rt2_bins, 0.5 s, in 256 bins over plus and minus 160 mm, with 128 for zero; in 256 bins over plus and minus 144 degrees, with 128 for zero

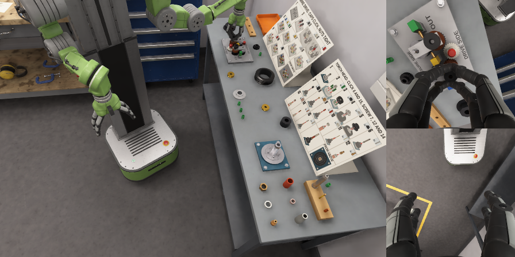R 330 -160 966, 0 0 -100, 0 100 0, 126, tips 18 -74 147, 18 74 147, -18 74 147, -18 -74 147. L 70 677 873, 0 0 -100, -81 -59 0, 0, tips 19 5 146, 18 -2 145, -18 -5 146, -18 2 145. Base. Camera 953 -222 1761, -45 32 -83, 55 83 2

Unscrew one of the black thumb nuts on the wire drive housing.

0 128 128 128 128 128 128 0 128 128 128 128 128 128 128 128 128 128 128 128 128 128 128 128 128 184 254 128 128 128 128 128 128 128 128 128 128 128 128 128 128 128
